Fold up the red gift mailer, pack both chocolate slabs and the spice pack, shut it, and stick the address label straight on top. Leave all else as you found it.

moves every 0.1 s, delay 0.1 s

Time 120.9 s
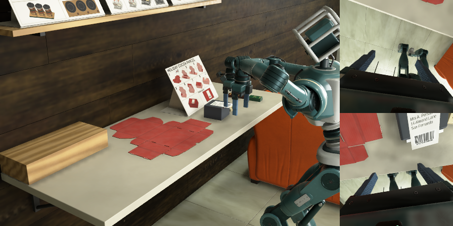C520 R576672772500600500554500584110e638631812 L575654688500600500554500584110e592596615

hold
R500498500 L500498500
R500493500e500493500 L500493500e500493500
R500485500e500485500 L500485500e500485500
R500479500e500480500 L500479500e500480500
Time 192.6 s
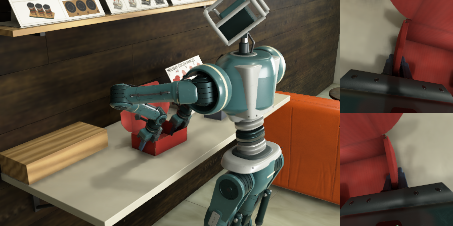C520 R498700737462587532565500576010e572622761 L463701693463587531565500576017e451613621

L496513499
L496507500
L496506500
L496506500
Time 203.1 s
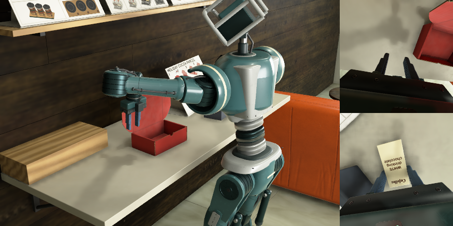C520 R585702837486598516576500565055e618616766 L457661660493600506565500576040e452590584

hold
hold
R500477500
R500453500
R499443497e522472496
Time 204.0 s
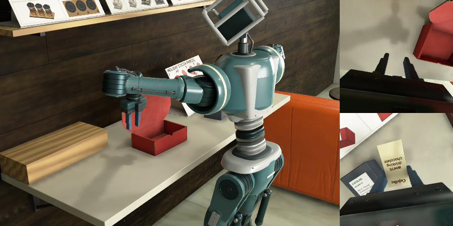C520 R582677832486598516576500565054e629605763 L457661660493600505565500576040e452590585

R473496453500498500500
R473500453
R473500453499498500500
R473499453
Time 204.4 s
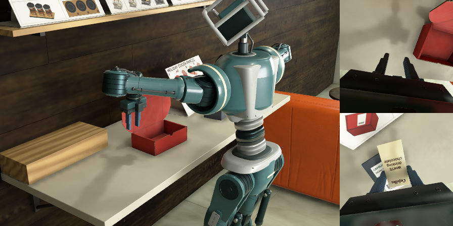C520 R570675813486598516574499567054e636604760 L457661660493600505565500576040e452590585

R473499453500498500500
R474500453500498501500
R474500454499498501500e490497506
R473499453499498500500e484497508
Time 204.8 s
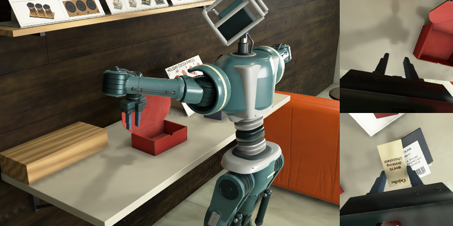C520 R558675792486598516572499569054e635604761 L457661660493600505565500576040e452590585

R473499453e480498510
R474499453500499500500e477499509
R474498454500498500500e473499510
R474499454e468499510
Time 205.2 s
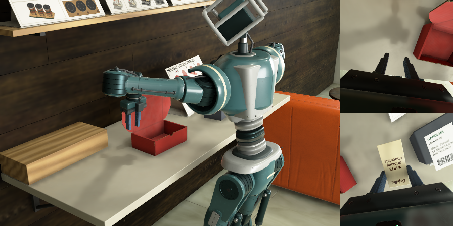C520 R546674771486598515571500571054e627603764 L457661660493600505565500576040e452590585

R473500454499498500500e462498509
R472499455
R470499455500498501500
R468499457
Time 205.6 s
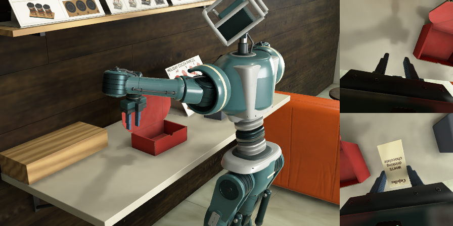C520 R534674751486598514569500572054e610603768 L457661660493600505565500576040e452590585

R466500460500499500500
R463499463500499500500e444501494
R460500464e443499489
R458499466500499501500
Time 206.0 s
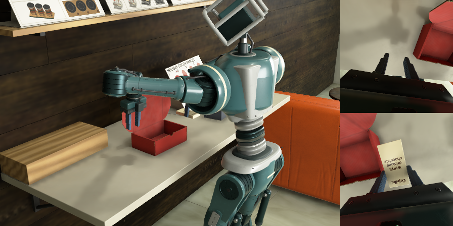C520 R518674733485598514568499574054e586604768 L457661660493600505565500576040e452590585

R458499467500498501500
R458500467
R458500468
R458499468500499501500e458502472
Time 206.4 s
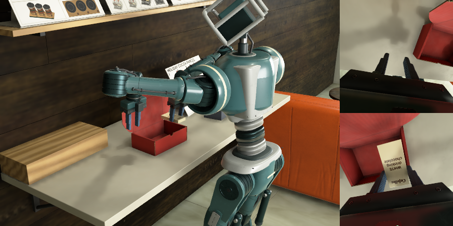C520 R500674718485598514566500575054e563606759 L457661660493600505565500576040e452590585

R458501467e460502469
R462507470500499500500e466507469
R468512476500499500500e473509472
R481508487500499501500
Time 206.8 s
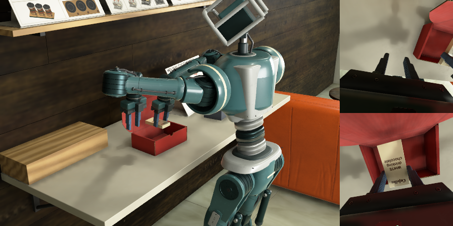C520 R482675704485598514566499575054e545608746 L457661660493600505565500576040e452589585

R494503496
hold
hold
hold
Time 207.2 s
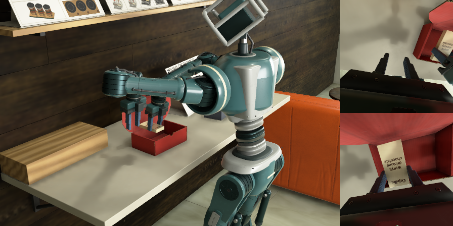C520 R477677701484598514565500576054e541609741 L457661660493600506565500576040e452590584

hold
R500516500
R500531499
R500536498
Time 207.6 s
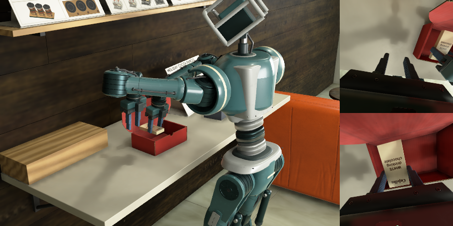C520 R477682701485598514565499576054e541611741 L457661660493600506565500576040e452590584

R500533500
R500526500
R500520499e500509496
R500516500e500506497
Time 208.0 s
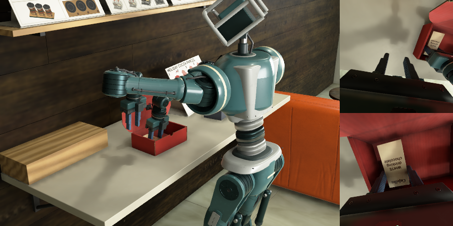C520 R477696701485598514565500576054e541619739 L457661660493600505565500576040e452590584

R500515500499500500510e500506498
R500509500e500504499
hold
hold
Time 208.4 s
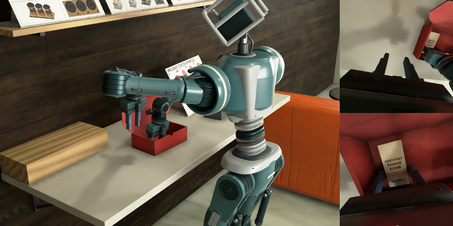C520 R477701701485598513565500576064e540622737 L457661660493600505565500576040e452590584

hold
hold
R500477501 L479500495500504500500
R501455501 L458500489500508500500
R502446502501500500500 L450500486500510500500
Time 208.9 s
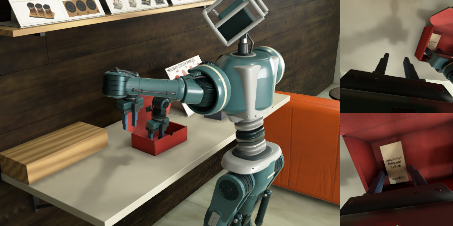C520 R477694701484598513565500576064e541620738 L451661659494600506568500573040e452590583

R505451505e506472512 L451500487500510501500
R518465517e516476521 L450499488500510501500
R531482528501500501500e528485530 L450500488500510501500
R538494535e538492534 L451500488500509501500e499502503
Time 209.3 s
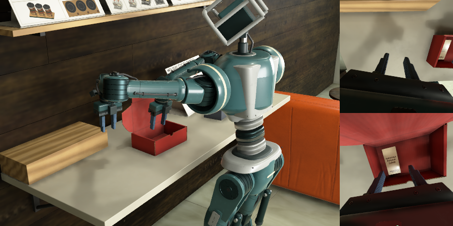C520 R482676705484598514565500576064e544608745 L429661653495600507578500562040e453592579

R540499536501499501503e543495533 L454499489500509501500
R540501536e544494529 L472499493
R541501536501500500500 L491500498500502500500
R541499536501500500500
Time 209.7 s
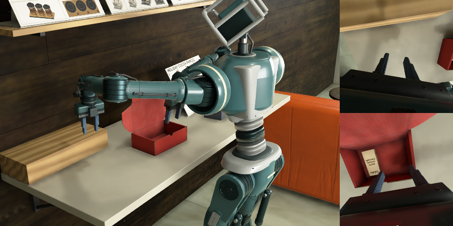C520 R500675721482597515564500577067e562605759 L413662649495600508584500554040e453593581

R540499535501500501500
R540500535
R540500536501500501500e557495510
R540500536e558495506
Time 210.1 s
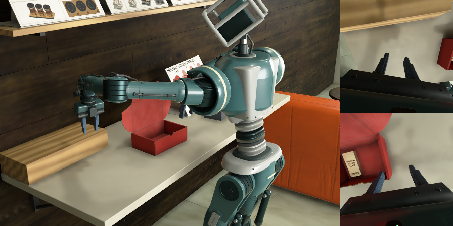C520 R517675737480597516564500577067e586604768 L414661650495600508584500554040e453594581

R539500535501499501500e558498501
R539500535e559500496
R539499536501500501500e558500492
R539500535e556500487
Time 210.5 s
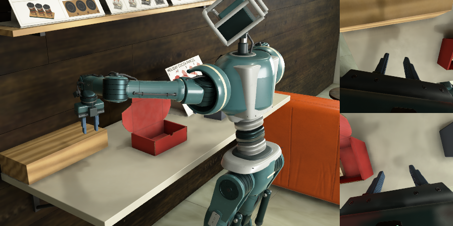C520 R535674752478596517563501577067e612603768 L414661650495600508584500554040e453593581

R540500535501500501503
R539500535
R539500536501500500500
R538499536501499501500
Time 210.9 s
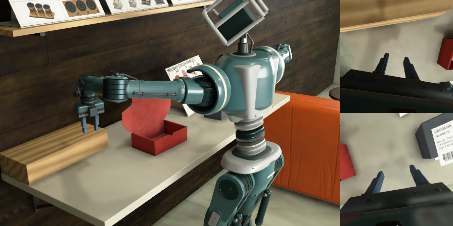C520 R553674768477596518563501577070e636604760 L414661650495600508584500554040e453593581

R539499536
R539500536502500501500
R539500535
R539500536501500501500e520504479
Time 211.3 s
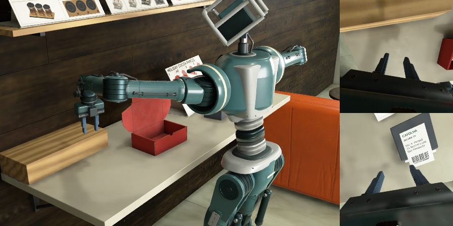C520 R570674783475595520563500578070e652605750 L414661650495600508584500554040e453593581

R539500536501499501500e516505483
R539499536e513503486
R540499535501500501500e508503490
R538500535
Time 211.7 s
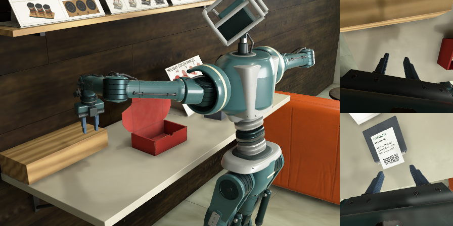C520 R588674799473594520562501578070e659606742 L414661650495600508584500554040e453593581

R539500536501500501500
R540500536502499501500
R540500537502499501503
R538502536
